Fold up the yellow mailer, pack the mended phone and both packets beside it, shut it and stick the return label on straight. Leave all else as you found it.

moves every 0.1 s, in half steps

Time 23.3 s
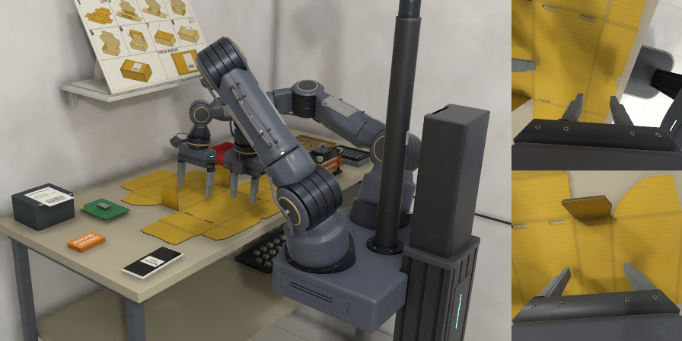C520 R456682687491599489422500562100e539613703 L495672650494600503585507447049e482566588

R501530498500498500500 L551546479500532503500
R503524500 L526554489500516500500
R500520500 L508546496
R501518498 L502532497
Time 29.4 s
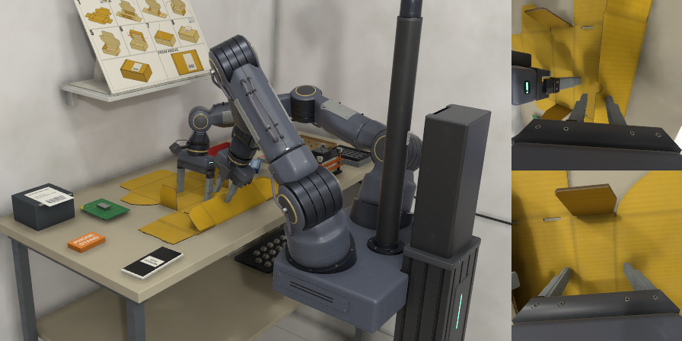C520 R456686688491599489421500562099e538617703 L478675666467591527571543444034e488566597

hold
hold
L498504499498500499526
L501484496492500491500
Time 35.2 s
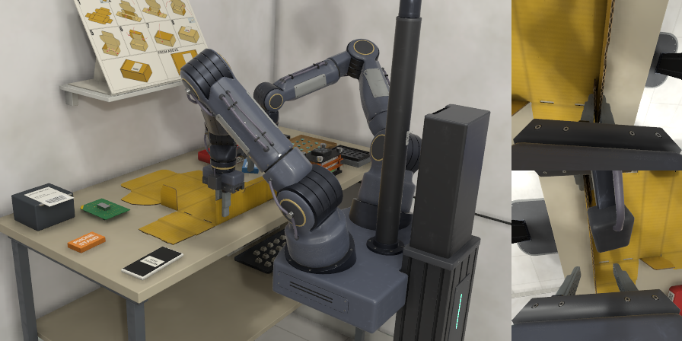C520 R508663676491599507423488562060e577584709 L480681647500600500578501437008e474573587

R595504441506500509500e562454477
R585524467505500506500e555472487
R574546498504500505500
R559562522
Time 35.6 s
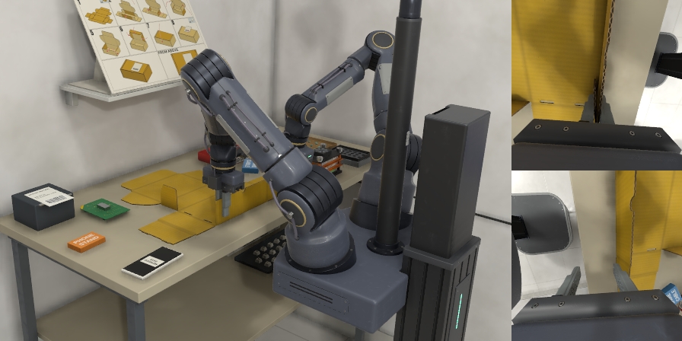C520 R525670672486598511423482562060e589578706 L480681647500600500578501437008e474573587

R542564537
R529560537
R522548534
R502528537
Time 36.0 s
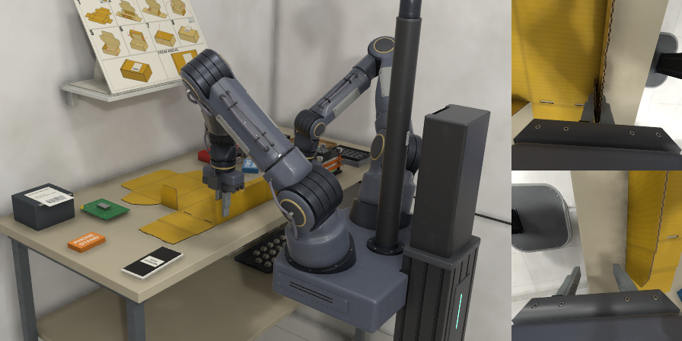C520 R531682680486598511423482562060e594582709 L480681647500600500578501437008e474573587

R483510542e504522515
R467502543e495524516
R461500535e484522515
R452498524500500497500
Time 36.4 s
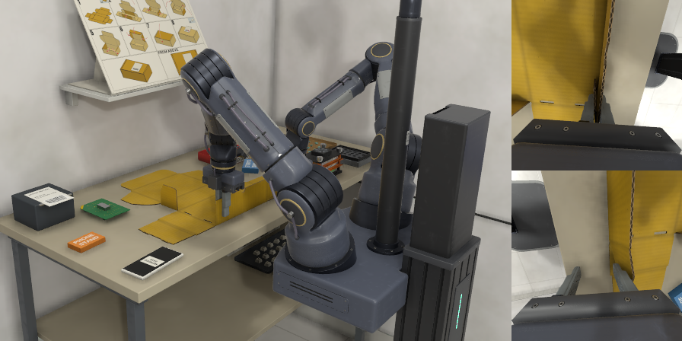C520 R523683689486598510423483562060e593586713 L480681647499600500578501438008e474573587

R448498513496500495500
R445498496493500490500
R450498483491500488500
R457496467490500487500
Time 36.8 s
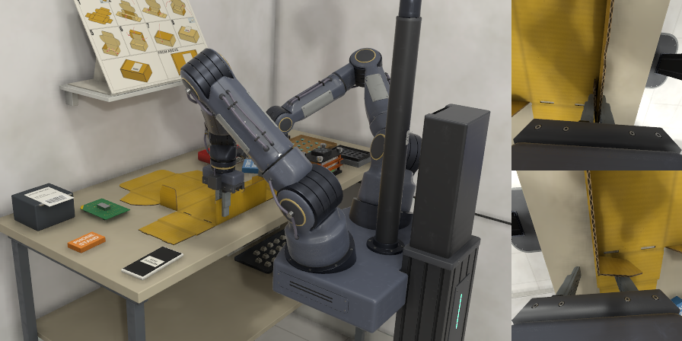C520 R512683688494600505422492562060e582591715 L480681647500600500578501438008e474573587

R465494461491500488500e443524502
R470492460493500492500
R477492465496500495460
R483492472498500496460
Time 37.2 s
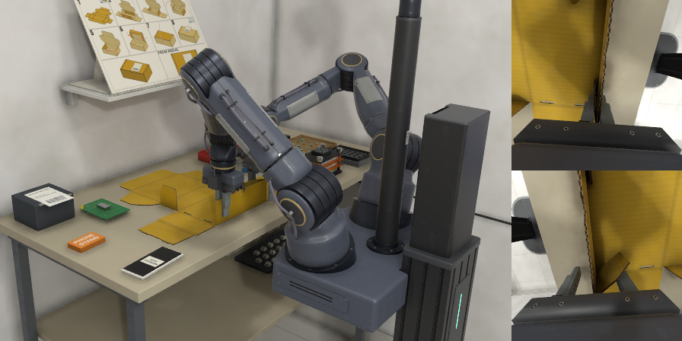C520 R506681680500600500422500563060e572595714 L480681647499600500578501438008e474572587

R487494478498500499460
R492496487
hold
R501498498502500501460
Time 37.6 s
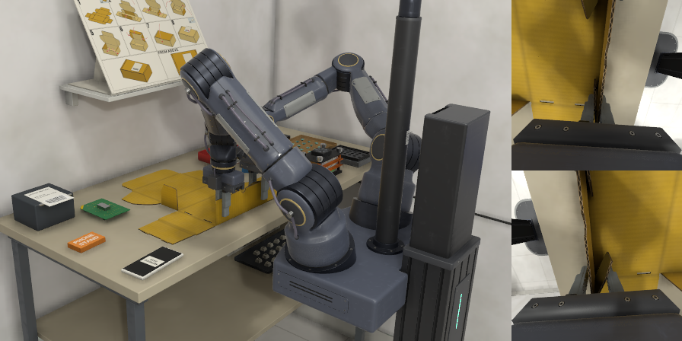C520 R504681678500600500422500563024e569595713 L480681647500600500578501437008e474572587

R501498498502500501469
hold
hold
hold
L504500498500502500512
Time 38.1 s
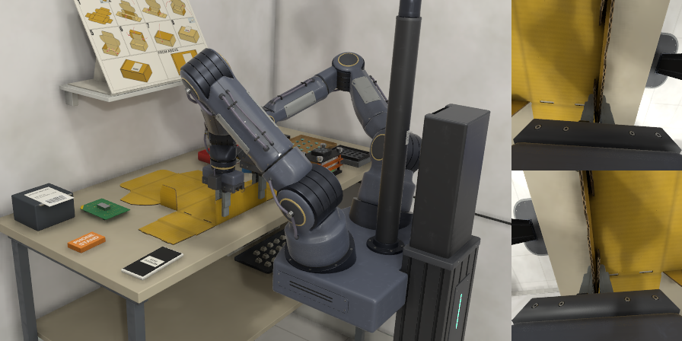C520 R505681678500600501422499563008e569595713 L480681647500600500578501438008e474572587

hold
hold
hold
hold
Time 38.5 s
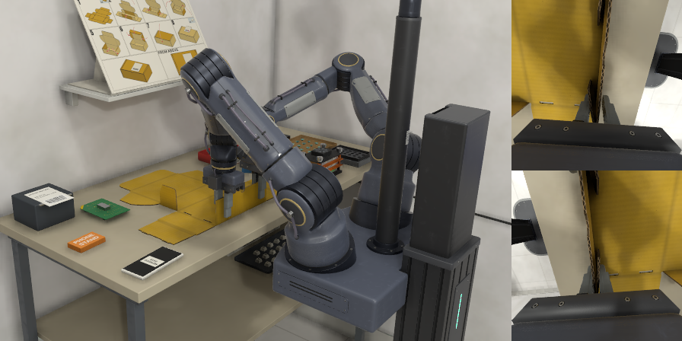C520 R504681678499600501422499563008e569594713 L480681647500600500578501437020e474572587

hold
L497498500500500500540
L495496504500500500540
L494492505500500500540
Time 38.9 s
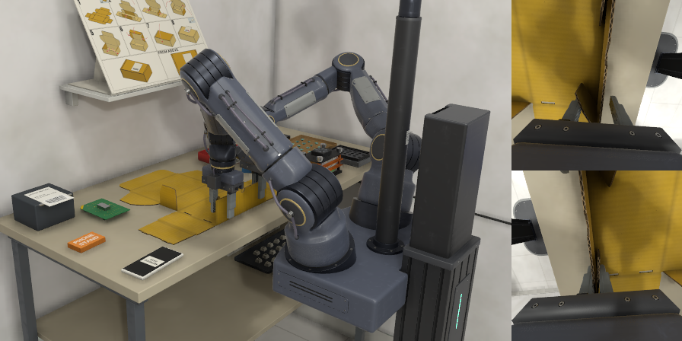C520 R504681678499600501422499563008e569594713 L479681648500600500578500437055e474573587

L490490507500500500540
L488490509500500500536
L488492509
L492480507
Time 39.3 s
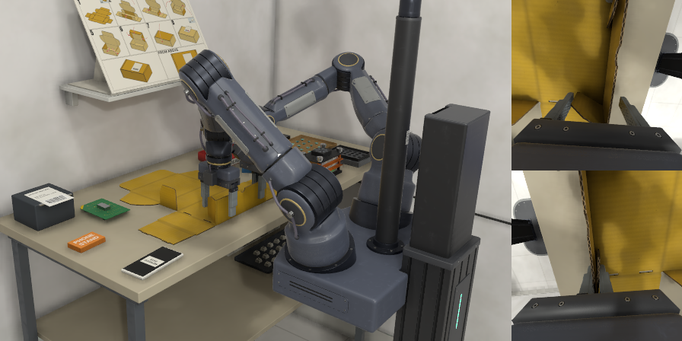C520 R504681678499600501422499563008e569594713 L477679650500600500578500437092e473573587

L498460503
L494440495502492501460
L485424484500478500460
L468432463500452500460
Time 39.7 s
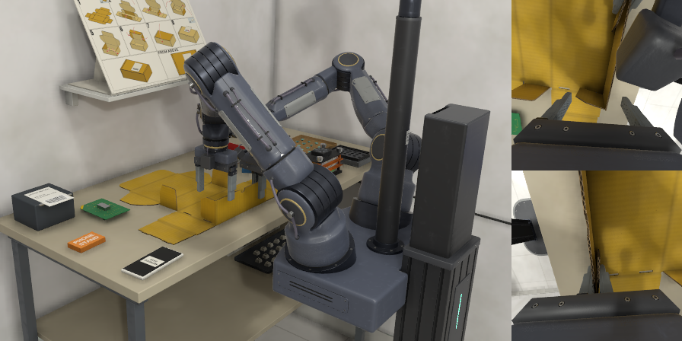C520 R504681678499600501422499563008e569594713 L474665648500600500585500447085e477568581

L449464439500422500460
L432490424500402500472
L428502420501396498500
R501498498 L423510432503398492500
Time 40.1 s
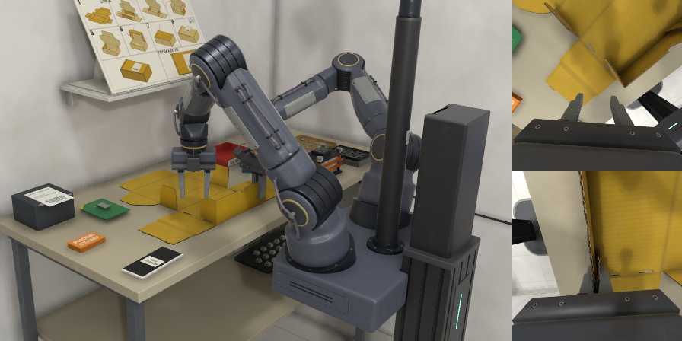C520 R504681678499600501422499563008e569594713 L460664632501600501599499515050e481563570

R501494498 L415522443505400486500
R501488498 L415536460509410484500e463528482
R501484498 L417548470510420483500
R501486498 L440554483510442487500
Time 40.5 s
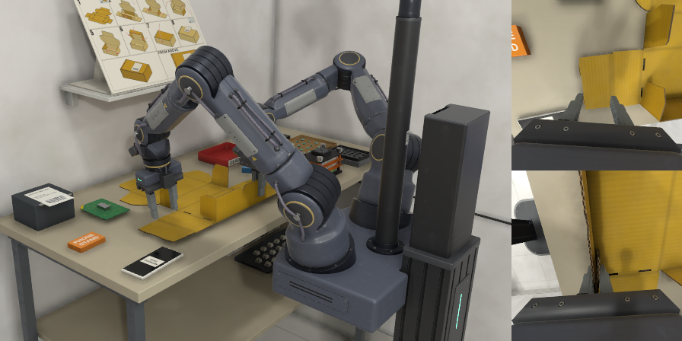C520 R504679678499600501422499563008e569593713 L442672624510599511569485571050e474568566

R503488500 L472560494506468492500
L495558504502488497500
R503496500 L504548505
R501498498498500499500 L507530508
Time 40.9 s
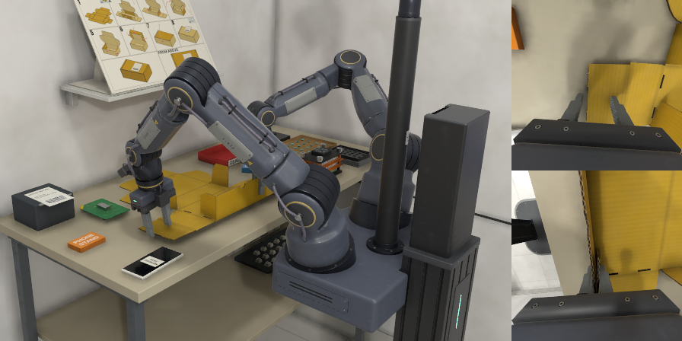C520 R504677678500600501422499563008e570593712 L440684625511598514562482577050e468574568

L512512511
L513498512503500500500
R503498500 L512490511504500498500
L508482509509500494500
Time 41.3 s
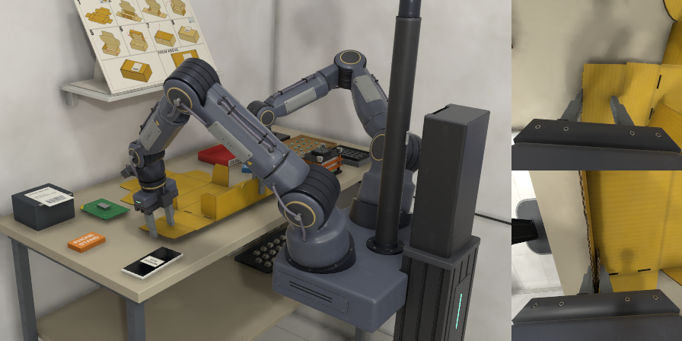C520 R505677678500600500422500563008e570593712 L442684627512598515562480576052e468574569

L508472509513500490500
R498500496 L510460507515500486500
R498504496 L514448511518502486500
R498508496 L520442517518502486500
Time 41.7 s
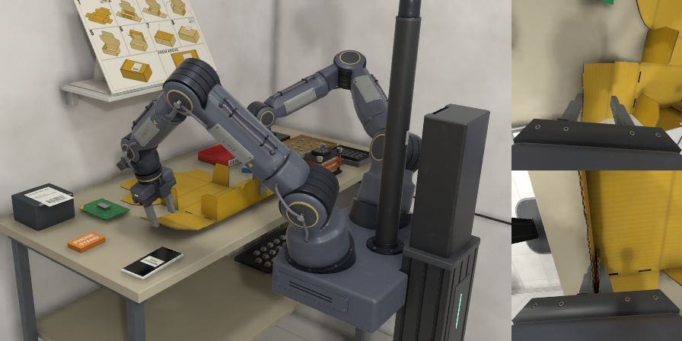C520 R505678678501600501422500563008e570593713 L443675629520594526559467573051e468573563

R498512496 L525438524518500486500
R498512496 L529436532514500488500
R500510497 L534436538
R501506498 L542438547
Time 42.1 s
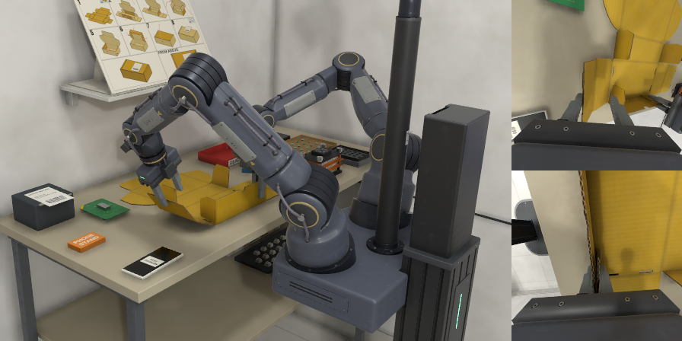C520 R504681678500600500423500563008e569594713 L448662636526591533557458571051e472570560

L546444552
L547452553
L546464552
L535478539
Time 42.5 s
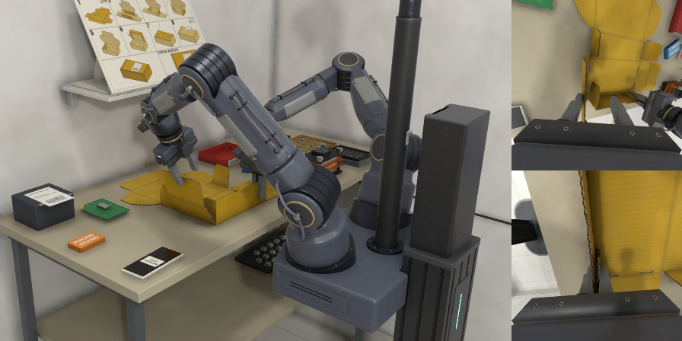C520 R505681678500600500422500563008e569594713 L458653647526591533557458571050e476566564

L518490519
hold
hold
L486500479496500502500
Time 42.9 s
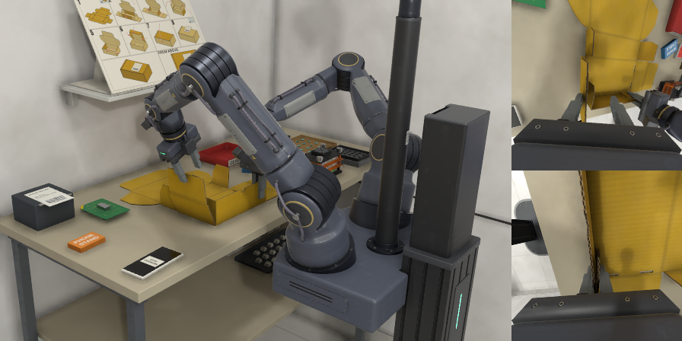C520 R505681678500600500422500563008e569594713 L458652648526591533557458571050e476566565

L467502457491500508500
L455500443486500512500
L456498442485504514536
L482500471492520514500
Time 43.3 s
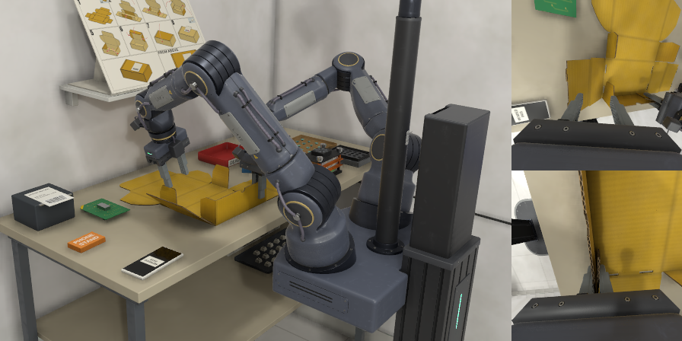C520 R504681678500600500422500563008e569594713 L450653637519595523562470573051e478565563

L514506505502538514500
L539512532508558516500
L547516543511574518500
L553518550513584520500e479520524
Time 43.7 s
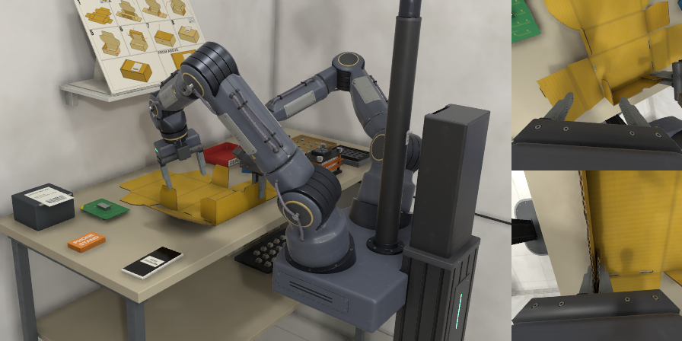C520 R505681678500600500422500563008e569594713 L457656644517596521591477534086e477566566

L556518555514586521500e478522529
L559520567514586521500e476526542
L564522578516586519500
L566524585517588518500
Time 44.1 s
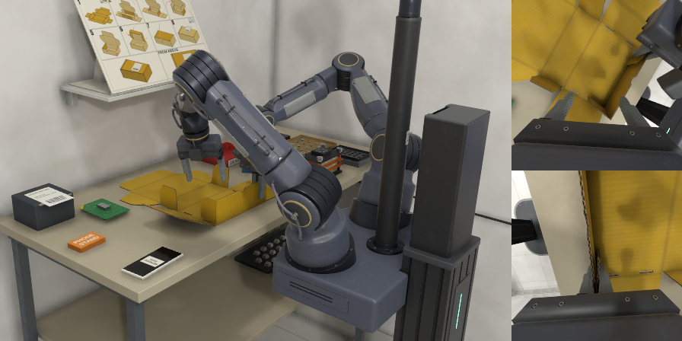C520 R504681678500600500422500563008e569594713 L470660659516596521595491469086e472571575

L563528583518582516500
L549548565514556511500
L536570545510530503500
L520576523506512499500
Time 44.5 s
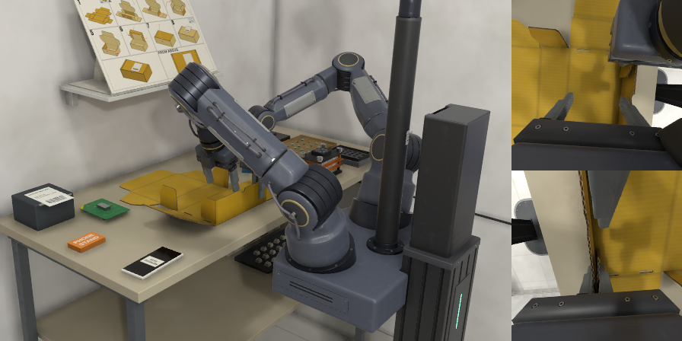C520 R505681678500600500422500563008e569594713 L480672672519596523578500437086e467580587

L510570510504502498500
L504554501
L501540498
L500530497
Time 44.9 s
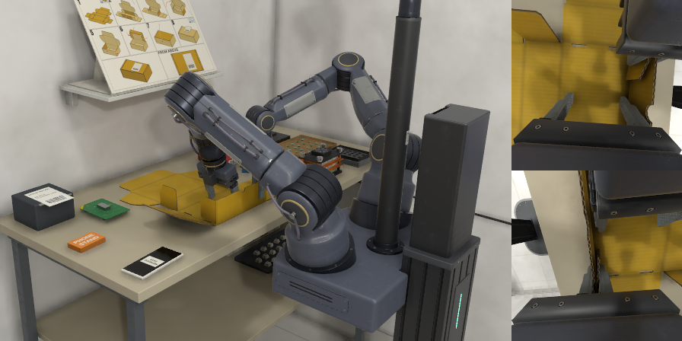C520 R505681678500600500422500563008e569594713 L480683673519595524578500437086e465586592

L501522498
L500518497
L501520498
L501524498
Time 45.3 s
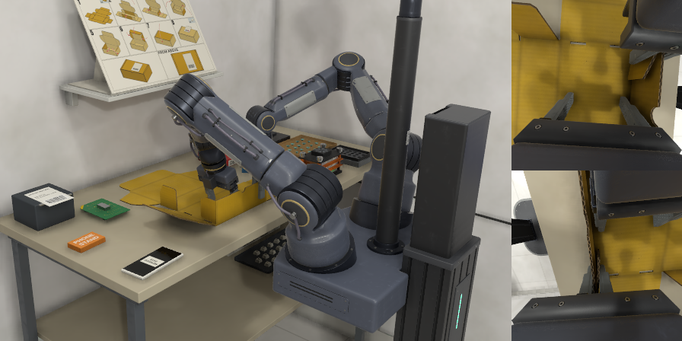C520 R505681678499600500422499563008e569594713 L480685673519595524578500437086e464587593

L501528498
hold
hold
R500498497500500500512
hold
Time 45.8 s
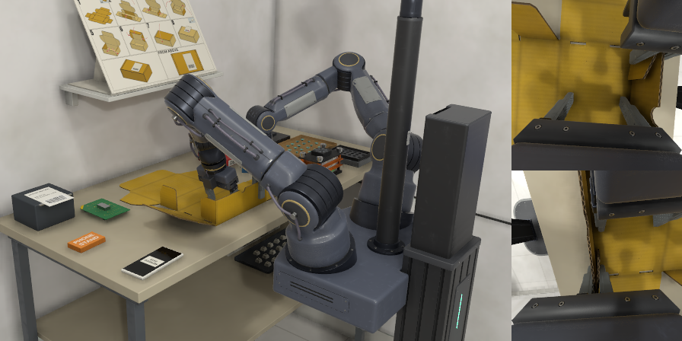C520 R505681678499600501422499563008e569594713 L480685673519595524578500437086e464588593

hold
hold
hold
hold
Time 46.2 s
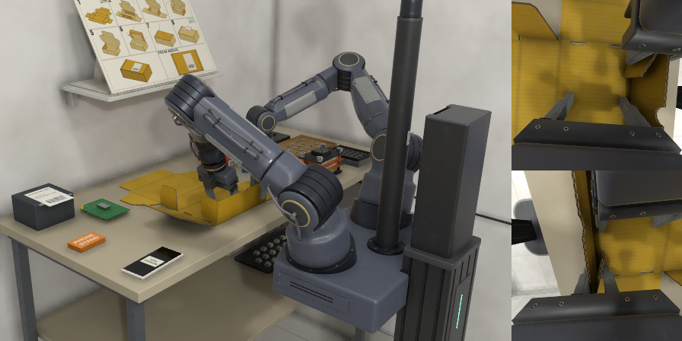C520 R505681678499600501422499563020e569594713 L480685673519595524578500437086e464588593

R499498502500500500540
R496496505500500500540
R492494507500500500540
R488490509498500499540e499508504
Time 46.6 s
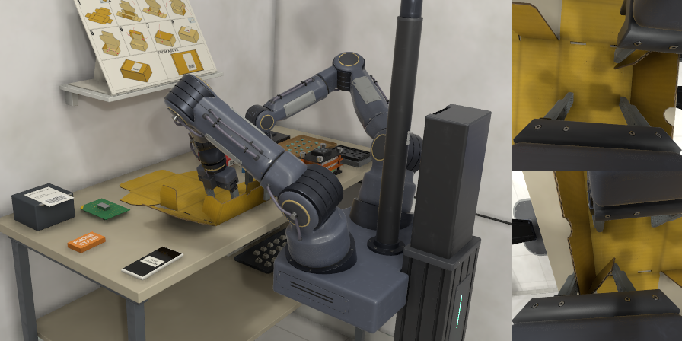C520 R504680679499600501422499563063e568594713 L480685673519595524578500437086e464588593

R488490509498500499533
R489492512500500500500
R491482508
R496466505
